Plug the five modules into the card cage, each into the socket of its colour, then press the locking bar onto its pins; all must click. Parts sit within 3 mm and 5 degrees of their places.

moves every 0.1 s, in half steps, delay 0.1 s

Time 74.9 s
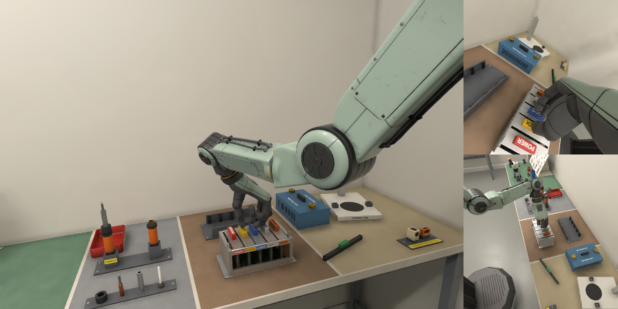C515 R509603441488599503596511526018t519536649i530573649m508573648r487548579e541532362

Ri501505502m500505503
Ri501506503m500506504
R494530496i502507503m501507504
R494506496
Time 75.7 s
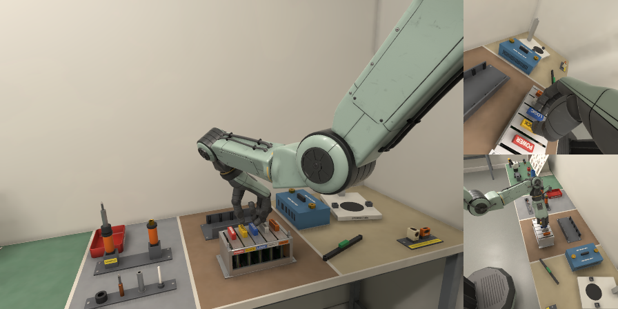C515 R512599442488599501595512528026t519536648i532581651m509581652r487548580e545535360

R588490511494464494500m499496498
R582498513492450490500
R572500513494442486500
R566502511496440484500
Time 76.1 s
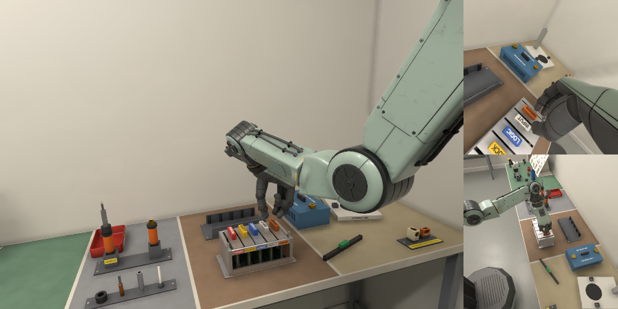C515 R530597444494600493583509555023t519536648i531577650m508577650r487548580e557542353

R562502507496438484500
R560500507498436484500
R560500507502436484500
R558502505504438484500
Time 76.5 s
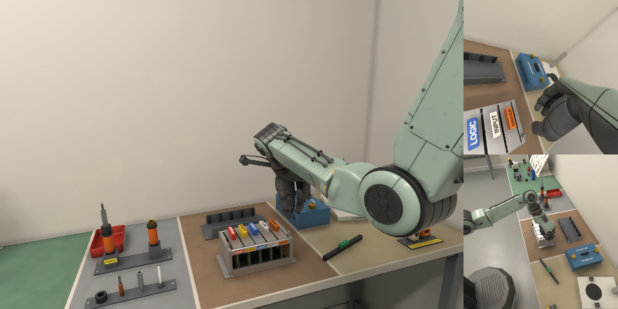C515 R543597445508599491554504584022t519535648i531577650m508577650r487548580e564545346

R556502505504440484500
R554502505506444486500
R550502502508446488500
R548502500508450490500
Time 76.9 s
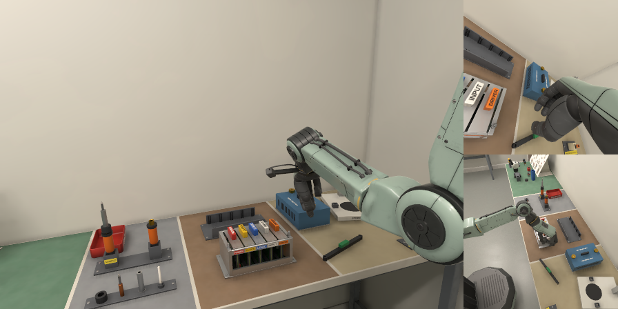C515 R556597447522598501510497599022t519535648i531577650m508577650r487548580e572549335

R544502500508456490500
R542502502506458492500
R542506502506460492500
R544512502508464494500
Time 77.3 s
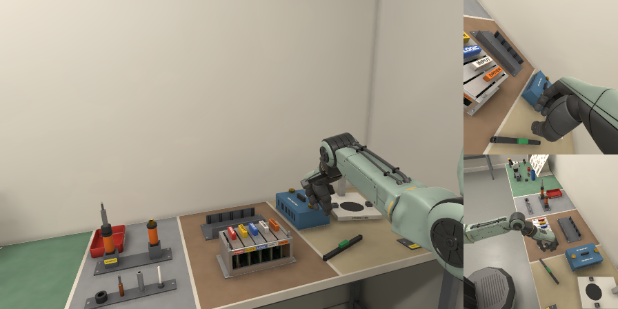C515 R567597448526595515474492596022t519535648i531577650m508577650r487548580e577550327

R546516502508466496500
R548518502508468496500
R548538502506472496500
R546562504506474496500
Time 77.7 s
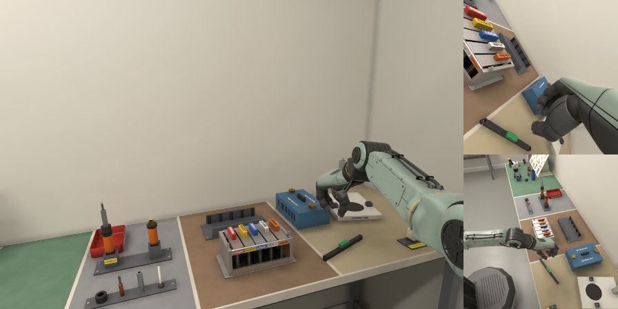C515 R577600449524593527449488585022t519535648i531577650m508577650r487548580e579550324

R534578504504484496500
R518586502502494498500
R504570500
R500544498
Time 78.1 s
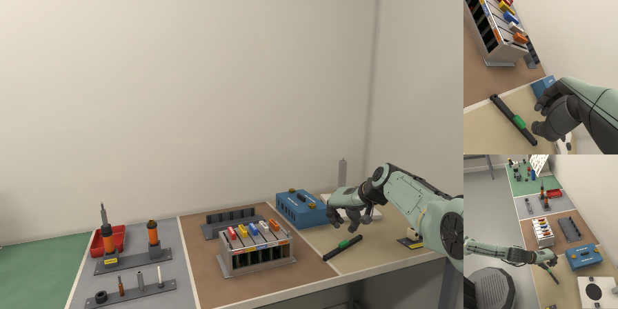C515 R584617450522592533438487577022t519535648i531577650m508577650r487548580e580550327

R498520498
R498508500
hold
R500500500
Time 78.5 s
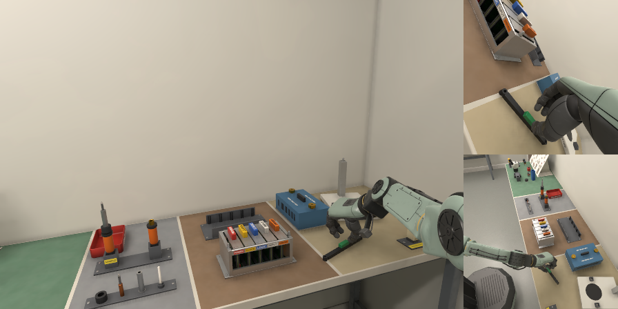C515 R584623450522592533438487577022t519535648i531577650m508577650r487548580e580550329

hold
hold
R498508498
R496518498
R498524500500502500500
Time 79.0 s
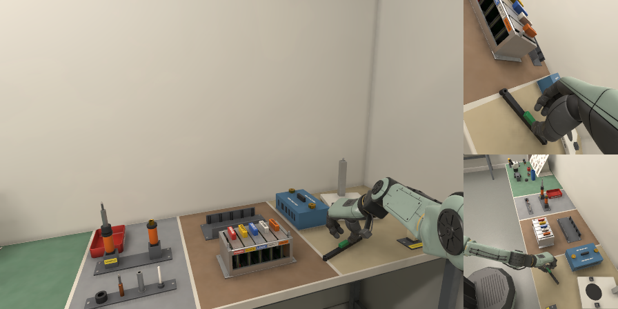C515 R584624450522592533438487577022t519535648i531577650m508577650r487548580e580550329

R500526500i500497500m500498500
R498522498t500504500i500494500m500495500
R500516498m500495500
R500510500t500504500i500494500m500494500
